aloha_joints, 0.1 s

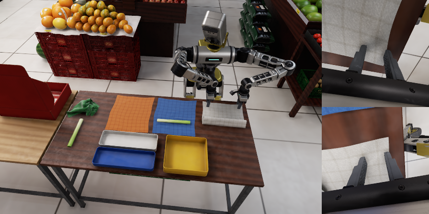R joints 108 10 -120 125 -89 58 25, 270 -21 16, 0 0 -100, -100 9 0, 36. L joints 94 61 -112 138 -103 76 -17, 287 204 16, 0 0 -100, -100 9 0, 36. Torso joints 340. Base. Camera 1411 -358 1159, -69 -1 -72, -1 100 0
[1.646, 1.060, -1.961, 2.406, -1.790, 1.327, -0.292, 0.32, 1.887, 0.180, -2.096, 2.180, -1.561, 1.012, 0.436, 0.33, 0.340, 0.000, 0.000, 0.000]

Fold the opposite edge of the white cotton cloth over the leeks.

[1.638, 1.058, -1.965, 2.403, -1.799, 1.322, -0.291, 0.32, 1.882, 0.178, -2.100, 2.178, -1.567, 1.010, 0.439, 0.33, 0.340, 0.000, 0.000, 0.000]
